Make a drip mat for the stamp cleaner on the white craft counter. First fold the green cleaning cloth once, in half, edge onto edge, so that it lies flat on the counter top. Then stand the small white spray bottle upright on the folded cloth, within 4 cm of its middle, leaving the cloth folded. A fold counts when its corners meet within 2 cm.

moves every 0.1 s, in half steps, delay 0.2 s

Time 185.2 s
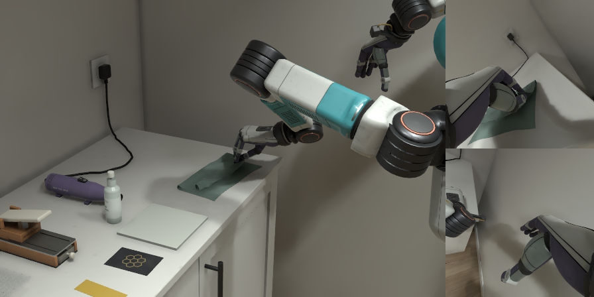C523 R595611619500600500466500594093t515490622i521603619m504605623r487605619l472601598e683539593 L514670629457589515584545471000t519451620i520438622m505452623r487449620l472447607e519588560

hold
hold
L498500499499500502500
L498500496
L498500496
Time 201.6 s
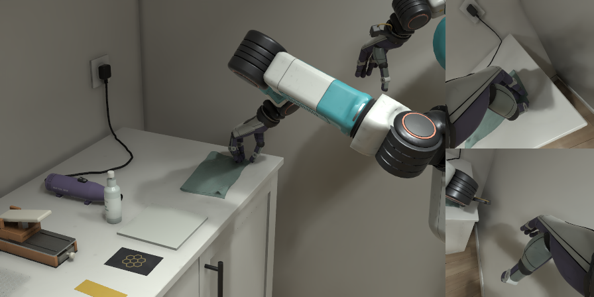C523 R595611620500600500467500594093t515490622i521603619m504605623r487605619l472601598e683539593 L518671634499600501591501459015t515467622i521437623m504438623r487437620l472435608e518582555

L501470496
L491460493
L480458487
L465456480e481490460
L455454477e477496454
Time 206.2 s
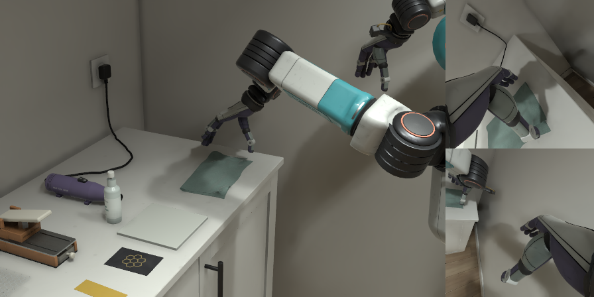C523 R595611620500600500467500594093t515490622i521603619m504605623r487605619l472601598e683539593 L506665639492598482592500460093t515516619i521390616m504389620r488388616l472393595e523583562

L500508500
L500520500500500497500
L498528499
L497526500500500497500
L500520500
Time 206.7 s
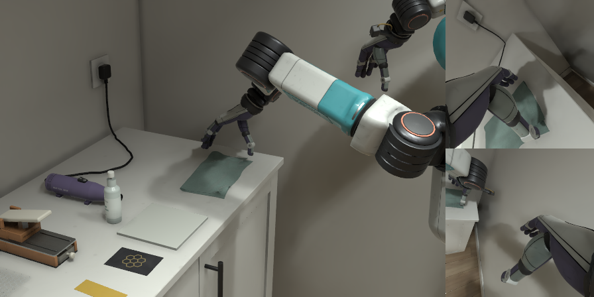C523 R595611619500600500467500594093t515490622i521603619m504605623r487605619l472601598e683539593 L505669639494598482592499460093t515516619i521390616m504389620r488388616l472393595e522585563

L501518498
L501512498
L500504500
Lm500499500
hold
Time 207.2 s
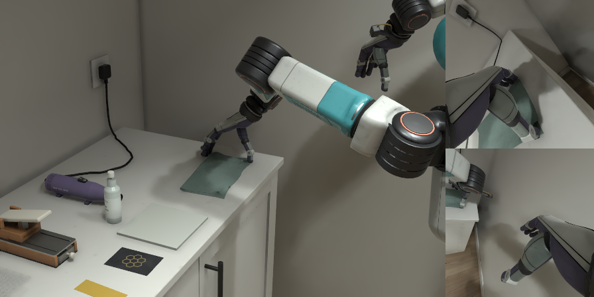C523 R595611619500600500466500594093t515490622i521603619m504605623r487605619l472601598e683539593 L505673639494598482592498460093t515517619i521390616m504389620r488388616l472393595e522587564

Lt500499500
Lt500496502i500504502m501504502r500503502l500503502
R500498500 L504498498500500503500t500495501i500503501m501502500r500506503l500506504
R499498502 L505496497502500504500t500488503i500506502m501505501r500506503e495502496
L502498497502500504500t501481504i500509503m500506502r500505502l500504503
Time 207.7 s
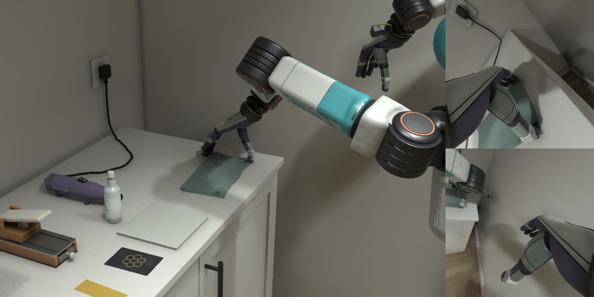C523 R595611619500600500467500594093t515490622i521603619m504605623r487605619l472601598e683539593 L506673639494598482592499460093t514515619i521393617m504390620r488391618l472395596e523587564

L500500497502500504500t501482504m500505502
L501502498t501485503i500506502
Lt502486502i500503501m500502500r500502500
R500500500 Lt502490502i500502501m500503501r500504500l500502501
Li500503501m500505501r500507500l500505502
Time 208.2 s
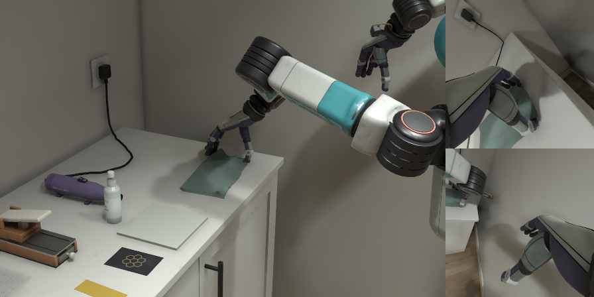C523 R595611620500600500466500594093t515490622i521603619m504605623r487605619l472601598e683539593 L506672639492598483592501460090t513504622i521402620m504396622r488396620l472399599e522587563

Lt502495501i500501501l500505502
Lt502498500i500499500m500501500
Lt502500500
Lt502498500i500499500m500501500r500502500l500501501
Lt502498500i500501500r500503500l500502501
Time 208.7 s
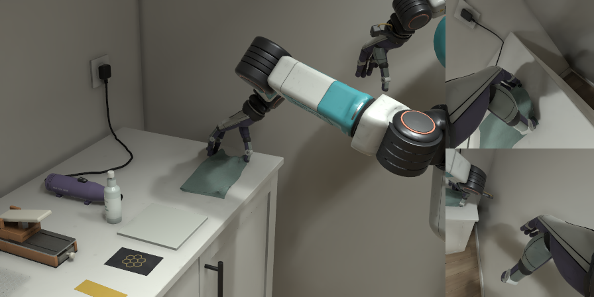C523 R595611620500600500466500594093t515490622i521603619m504605623r487605619l472601598e683539593 L506672639492598483592501460087t513504622i521403621m504400623r488403620l472405601e522587563

hold
L500504497501500506500t502499500
L500502497503500510500
L501502498504500511500i500499500
L502500497506500512500e500504503
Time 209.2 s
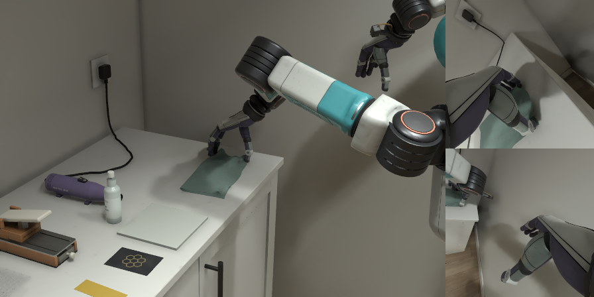C523 R595611620500600500467500594093t515490622i521603619m504605623r487605619l472601598e683539593 L506671639490598484592503460087t513504622i521404621m504401623r488406620l472407602e522586563

L502500497504500514500
L501500498504500514500r500501500e500506503
L501502498504500511500i500501500
Ll500501501
L498506499502500504500t503503500i500496499m500497500r500494500l501496498
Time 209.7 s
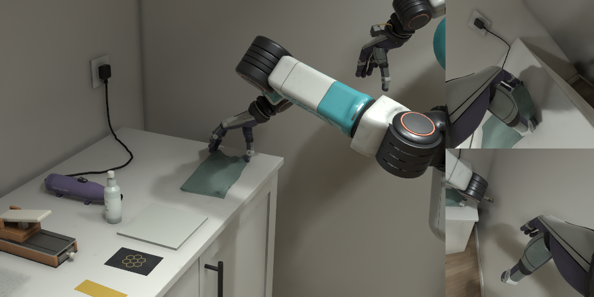C523 R595611619500600500467500594093t515490622i521603619m504605623r487605619l472601598e683539593 L507670638481597488591513461087t513504622i521403621m504401623r488406620l472407602e522587563

Lt503507500i500493498m500493500r500490500l500493497
L498506499t504511499i500491497m500492499r500489499l501493496
Lt504512498l500492496
Lt504512497r500494498
Lt504509497i500498499m500499499
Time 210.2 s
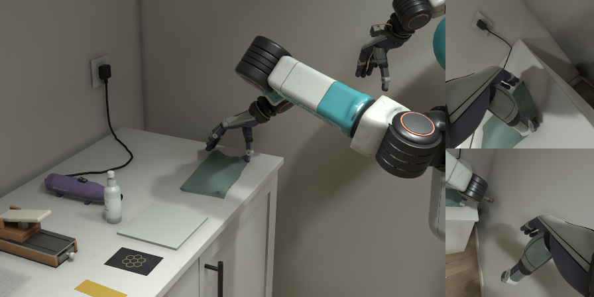C523 R595611620500600500467500594093t515490622i521603619m504605623r487605619l472601598e683539593 L506670639480597488591514461093t513510622i521395618m504394622r488395619l472399599e522587563

hold
Lt504503499
R500498497 L501504498t504503498i500498498m500497498r500498499l500498498
L497504500499500502500t505506496i500493496m500494497r500494497l500495497
L496504505497500500500t503506496i500495497m500494497
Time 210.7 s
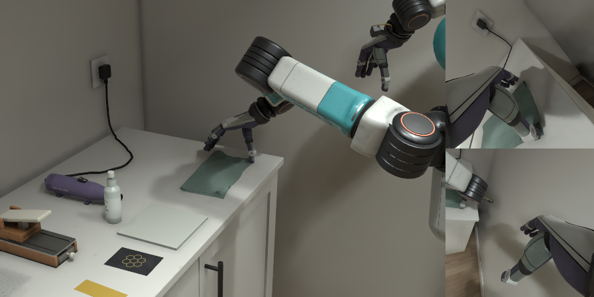C523 R595611619500600500466500594093t515490622i521603619m504605623r487605619l472601598e683539593 L506670638480597488591514461093t516518619i521393618m504392621r488391617l472396597e522587563

R502500501 L495506506497500498500t501504496i500497498l500496497
L495506503495500493500t499501498
L494508501493500489500t498501498
L494510501493500487500
L496508499493500487500t503501499
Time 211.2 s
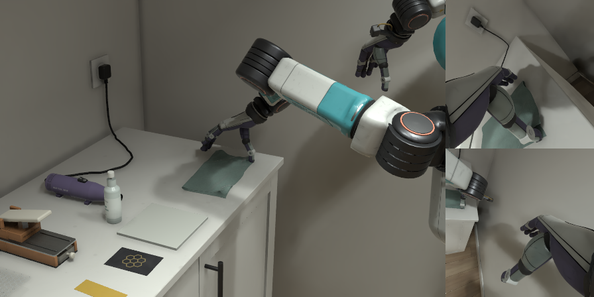C523 R595611620500600500467500594093t515490622i521603619m504605623r487605619l472601598e683539593 L505672639485597483592507461093t514521616i521388614m504386618r488386615l472390593e522589564

L497504498495500491500t505500499
L498502499498500496500t505499501
Lt503498501
hold
Lt500499501
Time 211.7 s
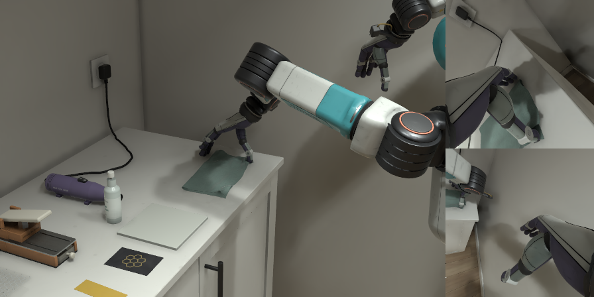C523 R595611619500600500467500594093t515490622i521603619m504605623r487605619l472601598e683539593 L504673639492598480592499460093t515520616i521388614m504386618r488386615l472390593e522590564

Lt500499501
L501500498502502501500
L502498501502506504500
L502496501502508507500
L502498501
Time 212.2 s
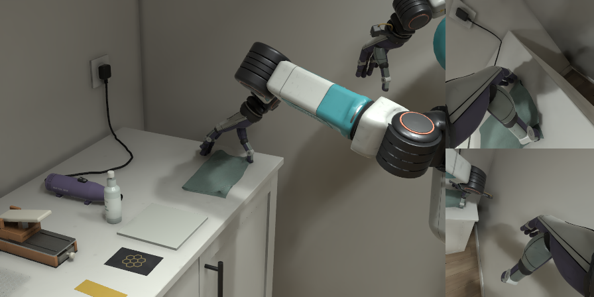C523 R595611619500600500467500594093t515490622i521603619m504605623r487605619l472601598e683539593 L505673639491598480591500458093t515519617i521388614m504386618r488386615l472390593e522590564

L500500500502502504500
hold
hold
Lt501498500i500503502m500504502r499503502
L502500501m500508502r499508503
Lm500508502r499508503
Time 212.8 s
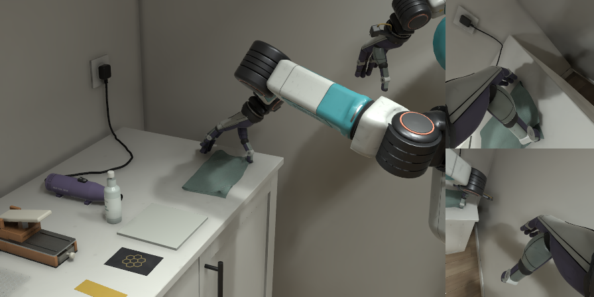C523 R595611620500600500466500594093t515490622i521603619m504605623r487605619l472601598e683539593 L505673640488598482590503456093t515519617i521388614m504386618r488386615l472390593e522589564

Li500503502m500508502r500506502
Li500503502m500506502r500506502
Lm500506502
Li500503501m500506501r500504501
Li500505502m500505501
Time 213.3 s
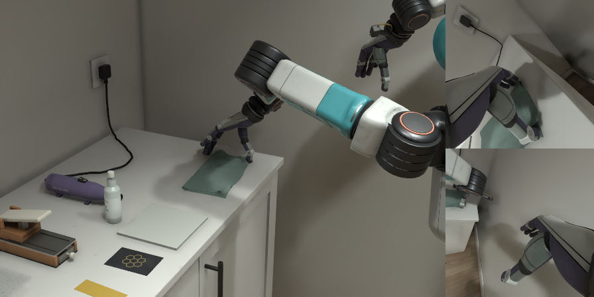C523 R595611619500600500466500594093t515490622i521603619m504605623r487605619l472601598e683539593 L505673640488598482590503456093t515518617i521393618m504398622r487396619l472390593e522589564

Lr500502500
Lr500502500
Li500504501
Li500505501m500501500r500502500
L500502497i500504501r500502500
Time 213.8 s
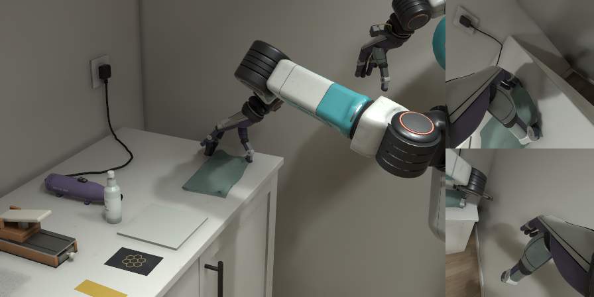C523 R595611620500600500466500594093t515490622i521603619m504605623r487605619l472601598e683539593 L505673640488598481590503456093t515518617i521398620m504403623r487400619l472390593e522589564

L502502501i500503501r500502500
L506500499500500503500i500503501r500503500
L508498496503500505500i500503501
L509496495505500507500i500503501
L509496495504500508500i500501500
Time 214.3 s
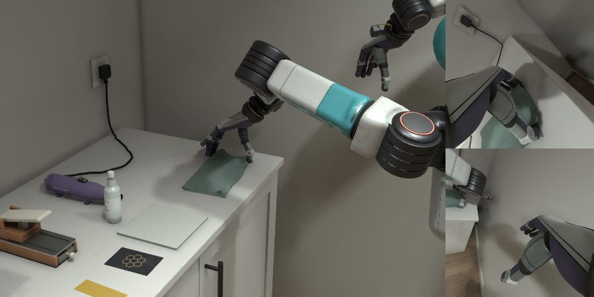C523 R595611620500600500467500594093t515490622i521603619m504605623r487605619l472601598e683539593 L505672639487598482590504456093t515517617i521404621m504404623r487404619l472390593e522588564

L509498495502500507500i500498499
L508498493502500507500
hold
hold
hold
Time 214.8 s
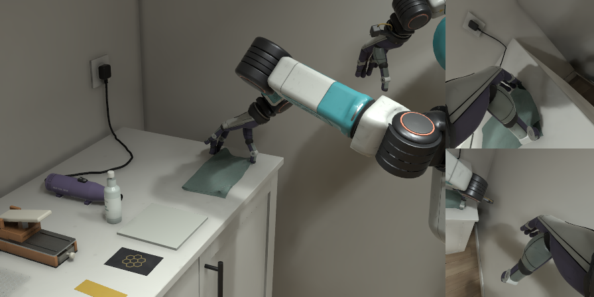C523 R595611620500600500467500594093t515490622i521603619m504605623r487605619l472601598e683539593 L508671638482597485589510456093t515517617i521404621m504404623r487405619l472390593e522587563

Li500501500m500501500r500501500
Li500508501m500508500r500508501
hold
Li500508501m500508500r500508501
Li500507501m500507500r500507500
Li500506501m500506500
Li500506500m500505500r500504500
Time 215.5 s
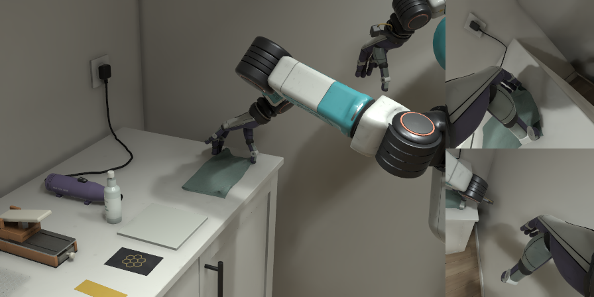C523 R595611620500600500467500594093t515490622i521603619m504605623r487605619l472601598e683539593 L507671638482597485589510456090t515517617i521412622m504412623r487413620l472390593e522587563

Lr500504499
Li500502500
L500502500
L498502499r500501500
hold
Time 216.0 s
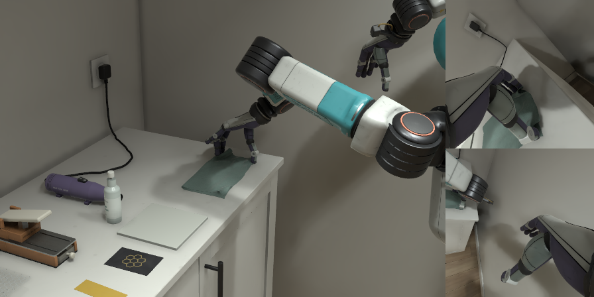C523 R595611619500600500467500594093t515490622i521603619m504605623r487605619l472601598e683539593 L508671638482597485589510456084t515517617i521419623m504418623r487420619l472390593e523587564

hold
hold
L500490500
L501478498
L503470500501502498500
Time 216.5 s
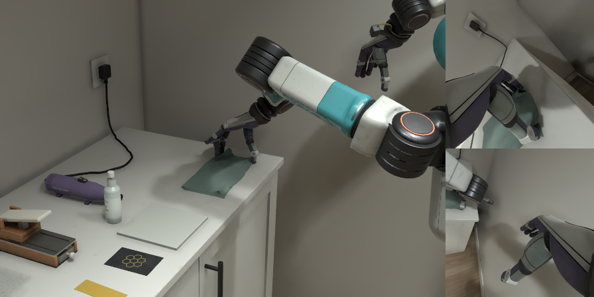C523 R595611620500600500466500594093t515490622i521603619m504605623r487605619l472601598e683539593 L508671638482597485589510456084t515518617i521419623m504418623r488421620l472390593e522587563

L503470502502506497500
L503474502505512491500
L505476504506518487500
L506476502507520485500
L506476502507520485500
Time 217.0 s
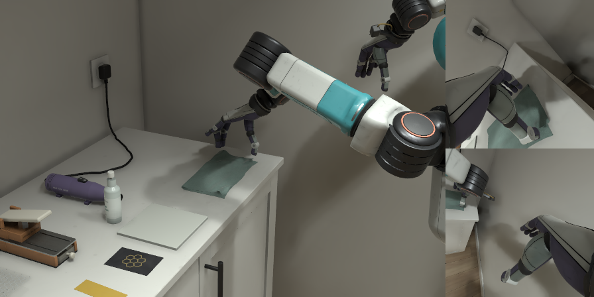C523 R595611620500600500467500594093t515490622i521603619m504605623r487605619l472601598e683539593 L508664639486598488587507451084t516518617i521419623m504418623r488421620l472390593e519583558

L506482502504518488500
L503488502505512491500
L502494501
hold
hold
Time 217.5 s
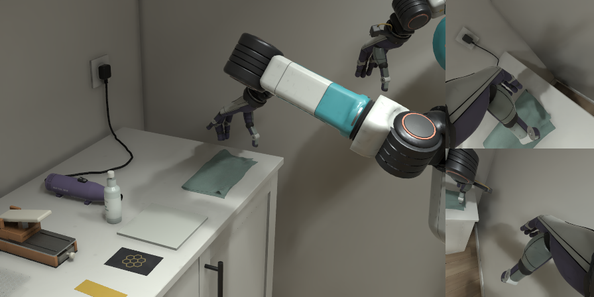C523 R595611620500600500467500594093t515490622i521603619m504605623r487605619l472601598e683539593 L510660640495600495578500438084t516518617i521419623m504418623r488421620l472390593e515582551

hold
hold
L500498497
L510502497496500502500
L525508491489498504500
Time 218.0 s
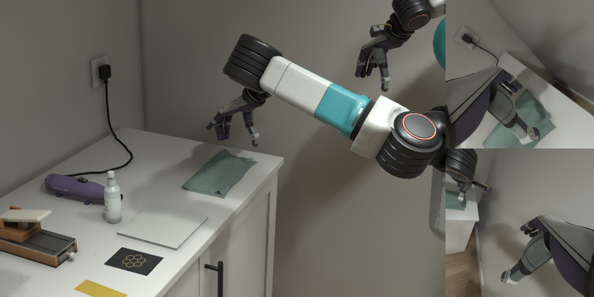C523 R595611619500600500466500594093t515490622i521603619m504605623r487605619l472601598e683539593 L510659639495600495579500438084t516518617i521419623m504418623r488421620l472390593e515582550

L540512485482496506500
L549514480478494508500
L551518477475494509500
L545520479478494508500e523508536
L531522484485496506500e510520526
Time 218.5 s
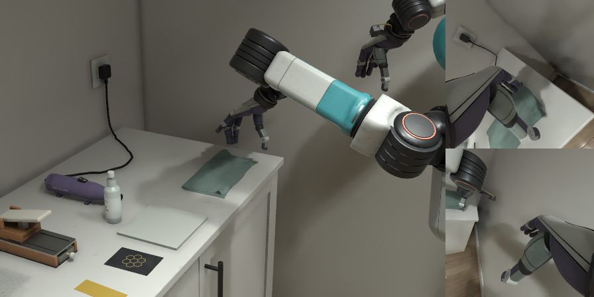C523 R595611620500600500467500594093t515490622i521603619m504605623r487605619l472601598e683539593 L519662636490598480581496441084t516518617i521419623m504418623r488421620l472390593e522580559

L515526491493498502500e503520515
L505522497e499516507
L503510500e498512503
hold
hold
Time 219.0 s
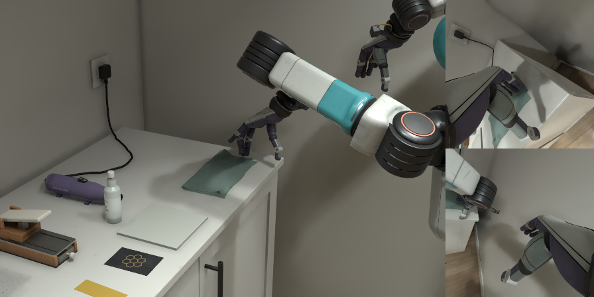C523 R595611620500600500466500594093t515490622i521603619m504605623r487605619l472601598e683539593 L525669632488595471582494444084t516518617i521419623m504418623r488421620l472390593e523584563

hold
hold
hold
L499498494
hold
hold
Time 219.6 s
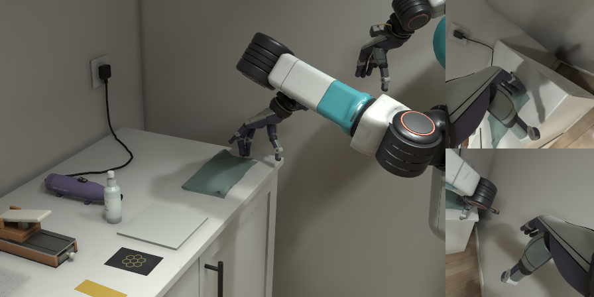C523 R595611620500600500467500594093t515490622i521603619m504605623r487605619l472601598e683539593 L525668632488595471582494444084t516518617i521419623m504418623r488421620l472390593e523584563

hold
L500506503
L502512504
L502512501
L501506498
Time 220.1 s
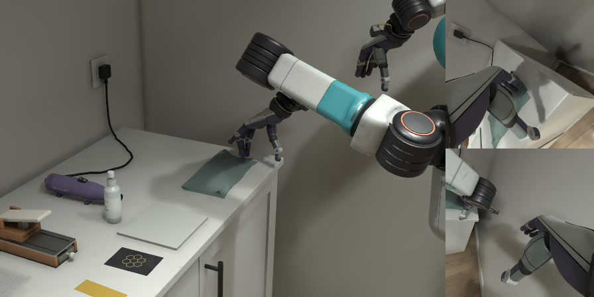C523 R595611620500600500467500594093t515490622i521603619m504605623r487605619l472601598e683539593 L524670633488595471582493444084t516518617i521419623m504418623r488421620l472390593e523585563

L503502500500500500500
L505502497
L508500493i501500500
L511500493i502502500
L511500493i502503500
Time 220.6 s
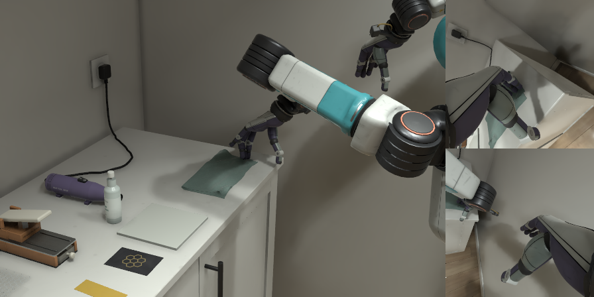C523 R595611620500600500466500594093t515490622i521603619m504605623r487605619l472601598e683539593 L526671632488595471582494444085t516518617i520417623m504418623r488421620l472390593e523585564

L509498495i501504500
L505488497
L500474500501500498500i499503500
L488468503507500498500i499499500e486494479
L473470505512500497500i499498500
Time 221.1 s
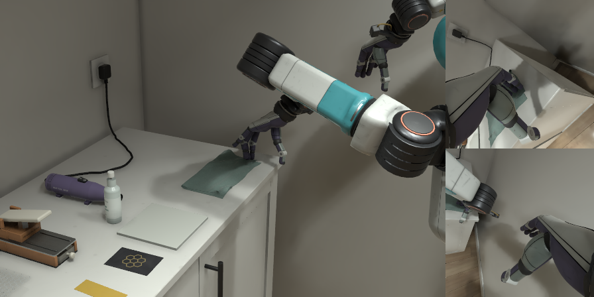C523 R595611620500600500466500594093t515490622i521603619m504605623r487605619l472601598e683539593 L527669631488595471582494443083t516518617i522421623m504418623r488421620l472390593e523584563

L458470508519498495500
L453468511523498493500i500498500
L459474511521500493500i500499500
L469482506514500496500
L483490505508500499500
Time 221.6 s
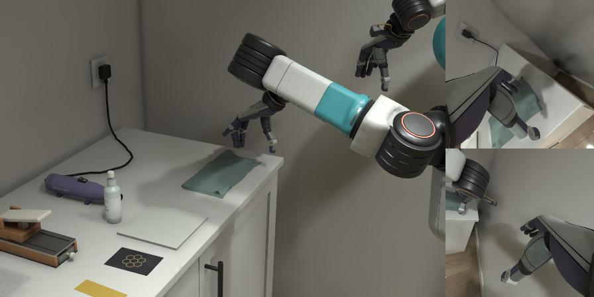C523 R595611619500600500467500594093t515490622i521603619m504605623r487605619l472601598e683539593 L518661634493599486583498444084t516518617i521419623m504418623r488421620l472390593e516583552

L496494502
hold
hold
L485508506502496494500
L472518513501494488500
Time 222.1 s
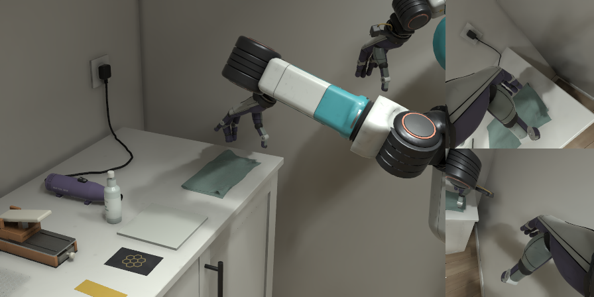C523 R595611620500600500467500594093t515490622i521603619m504605623r487605619l472601598e683539593 L515659635494599492582500443084t516518617i521419623m504418623r488421620l472390593e515583550

L465524518502494484500
L466526517504494485500
L479526511502496491500
L495526506501498496500
L504522501
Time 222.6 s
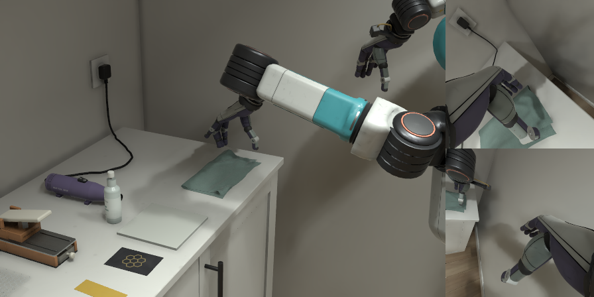C523 R595611619500600500466500594093t515490622i521603619m504605623r487605619l472601598e683539593 L508665639505600494585492448084t516518617i521419623m504418623r488421620l472390593e514589551

L508518496502500501500
L507514495
L505510497
L501506496
L500500497e503492502
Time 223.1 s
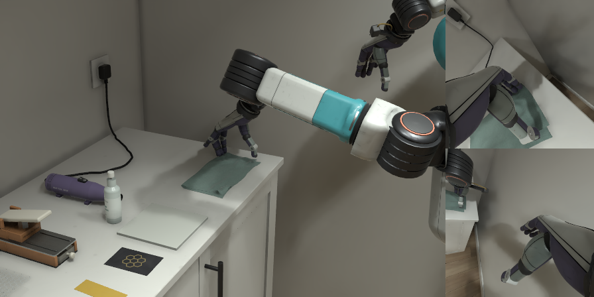C523 R595611620500600500467500594093t515490622i521603619m504605623r487605619l472601598e683539593 L509670639506600494585492448084t516518617i521419623m504419623r488421620l472390593e514590552

L501492498e504486501
L504484498e504484501
L509484495e502486497
L515490491
L513502493
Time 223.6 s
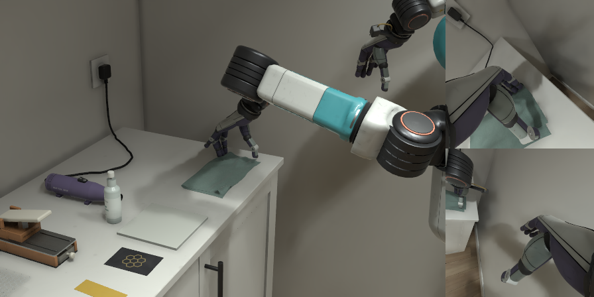C523 R595611620500600500467500594093t515490622i521603619m504605623r487605619l472601598e683539593 L509669639506600494585492448084t516518617i521419623m504419623r488421620l472390593e514587552

L508508496
L507514495
L505510497
L504496498
L504484498
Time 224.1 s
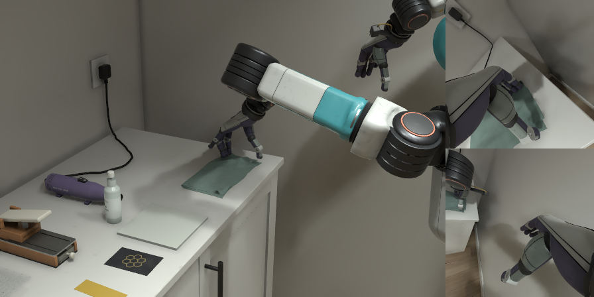C523 R595611620500600500467500594093t515490622i521603619m504605623r487605619l472601598e683539593 L512670637506600494585492448084t516518617i521419623m504419623r488421620l472390593e514587552

L509484495
L515492491
L513502493
L509510495
L508514496
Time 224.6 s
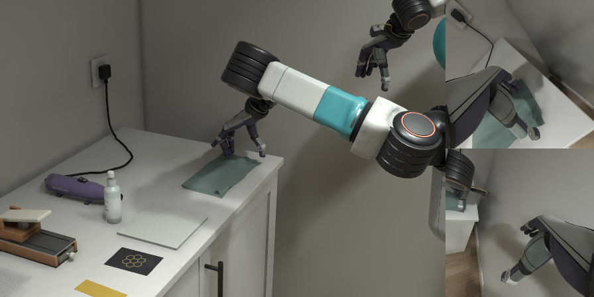C523 R595611620500600500467500594093t515490622i521603619m504605623r487605619l472601598e683539593 L515668636506600494585492448084t516518617i521419623m504419623r488421620l472390593e514586551

L505510497
L504496498
L504484498
L509484495
L517492491
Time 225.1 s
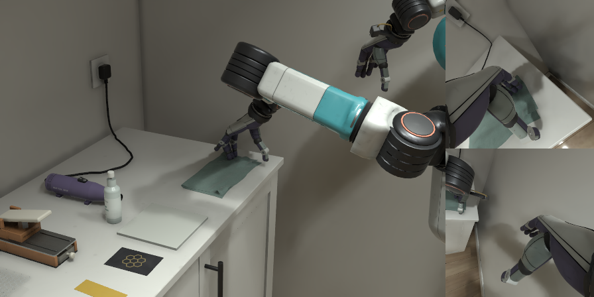C523 R595611620500600500467500594093t515490622i521603619m504605623r487605619l472601598e683539593 L516670635506600494585492448084t516518617i521419623m504419623r488421620l472390593e514586551

L515502491
L509508495
L507510495
L505510497
L502498497
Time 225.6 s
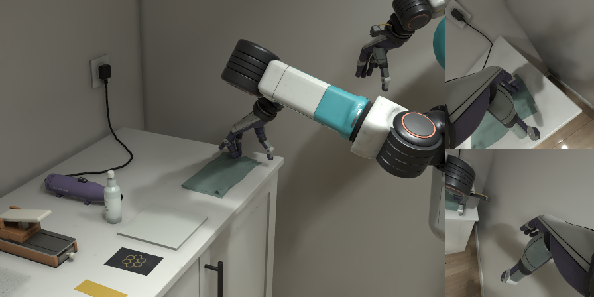C523 R595611619500600500467500594093t515490622i521603619m504605623r487605619l472601598e683539593 L520669633506600494585492448084t516518617i521419623m504419623r488421620l472390593e515585551

L501484498
L493474502499500504500
L485468503498502509500
L481464505500502510500
L481462505499502512500
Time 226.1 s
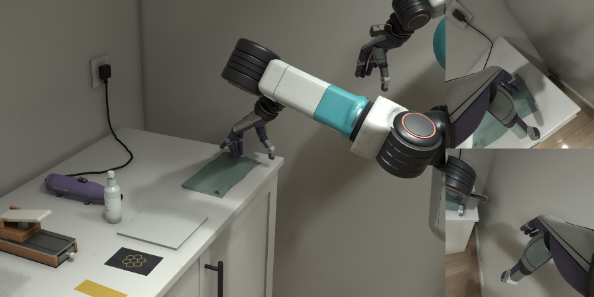C523 R595611620500600500466500594093t515490622i521603619m504605623r487605619l472601598e683539593 L519667633504600494585493448084t516518617i521419623m504419623r488421620l472390593e515583550

L483466505498502509500
L486474504499502507500
L492486501
hold
hold
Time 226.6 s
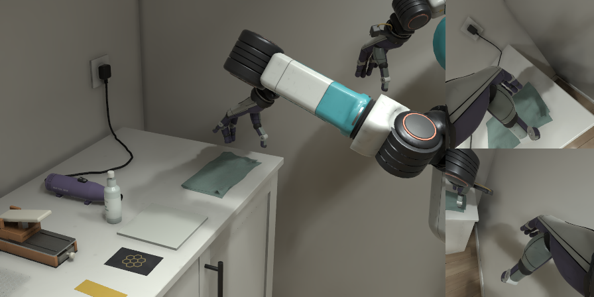C523 R595611620500600500467500594093t515490622i521603619m504605623r487605619l472601598e683539593 L514658635496600493584500446084t516518617i521419623m504419623r488421620l472390593e516580550

hold
Lt500499501i500496500m500499500
Lt500497502i500489499m500493501r500496501l500501500
Lt501495504i500482498m500484501r500489502l500503502
Lt500494504i500482496m500480500r500479501l500505504
Lt499495503m500483499r500479499l499506504
Li500494498l499504503
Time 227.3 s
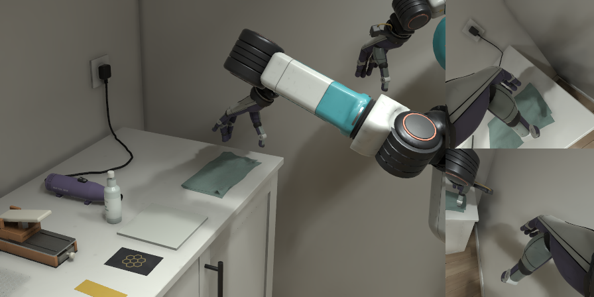C523 R595611620500600500467500594093t515490622i521603619m504605623r487605619l472601598e683539593 L514658635496600493584500446093t516513621i521402621m504405624r487410622l472393594e516580550

Lr500493498l500503502
hold
L498494496t500498500i500502500m500502500r500501500l501502502
R500500500 L487480487500504500500t500494500i500505502m500506500r500505500l500504503
R502500501 L477460474502506501500t500491500i500508502m500509500r500509500l500506503
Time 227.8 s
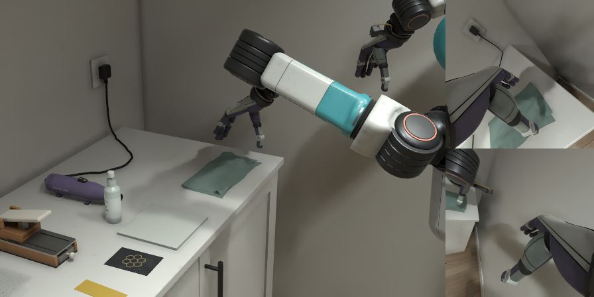C523 R595611619500600500466500594093t515490622i521603619m504605623r487605619l472601598e683539593 L513658634496600493585500447093t515510622i521397619m504395623r487395619l472398598e516580549

L464440459503508500500t500490500i500509503m500511500r500510500l500508504
R501498498 L454428448503510500500t500489500i500507502m500511500r500511500l501508504e468496414
L446432439503512500500t500489500i500507502m500511500r500511500
L441440433501512498500t500489500i500508501m500505500r500510500l500506502
L436454426501510498500i500505501m500505500r500504500
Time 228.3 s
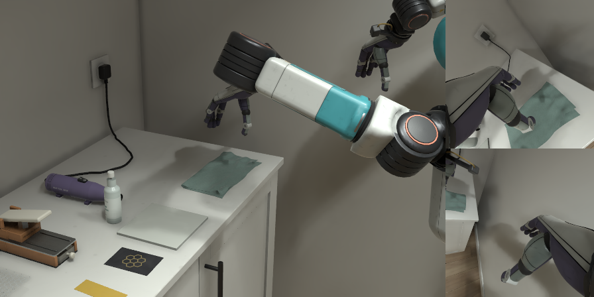C523 R595611620500600500467500594093t515490622i521603619m504605623r487605619l472601598e683539593 L502642623495600496579502439071t515495622i521408622m504411623r487410620l472408603e509578529

L431466423503510500500t500501500i500505500m500504500r500503500l500503501
L428482420503510500500t500502500i500504500l500499500
L428492420500510500500t500501500l500499500
L428496420500510500500t500497500l500501500
L429496421503510500500t500495500i500503500m500502500l500504501
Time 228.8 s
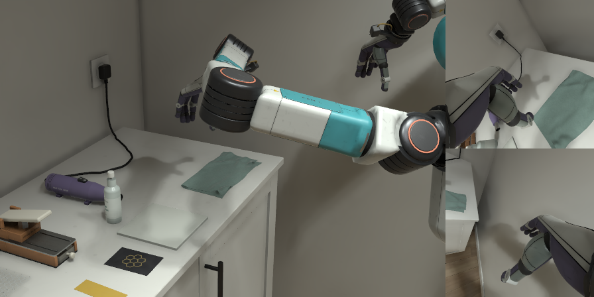C523 R595611619500600500466500594093t515490622i521603619m504605623r487605619l472601598e683539593 L483634602496600499573502432059t515491622i521417623m504417623r488416620l472411604e503590502

L428498420503510500500t500499500i500501500m499500500l501500500
L428498420500510500500t500498500i500501500m500501500l500502501
L428498420500510500500t500500499i500499500m500499500l501502501
R501498498 L429496419502510501500l500502501e512560469
L428498420502510501500t500501500e511546476
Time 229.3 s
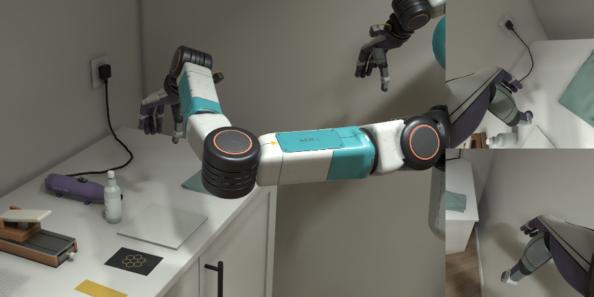C523 R595611620500600499467501594093t515490622i521603619m504605623r487605619l472601598e683539593 L463634580496600501566503425054t515487622i521418623m504417623r488416620l472414605e504613486

L428500420500508500500i500499500e510532480
R500500500 L429498421500508500500e507522488
L434496425502510501500
L447496441502508501500
L463498460500504500500
